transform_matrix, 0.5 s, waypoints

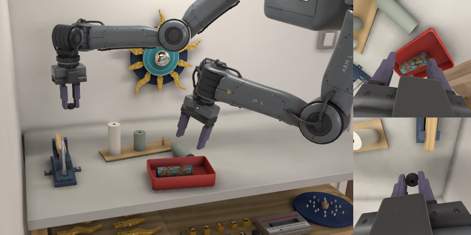R 600 -350 162, 0 0 -100, 99 17 0, 25. L 288 -113 110, 19 -16 -97, -54 81 -24, 66. Base. Camera 717 964 609, -31 -88 -35, -95 32 3
right matrix: -0.166 0.986 0.000 0.600 0.986 0.166 -0.003 -0.350 -0.003 -0.001 -1.000 0.162; gripper: 0.025
left matrix: -0.819 -0.540 0.193 0.288 -0.569 0.808 -0.155 -0.113 -0.072 -0.237 -0.969 0.110; gripper: 0.066
base: 0.000 0.000 0.000

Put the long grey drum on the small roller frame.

right gripper: 0.010
left matrix: -0.475 -0.876 0.081 0.279 -0.847 0.430 -0.313 -0.138 0.239 -0.217 -0.946 0.106
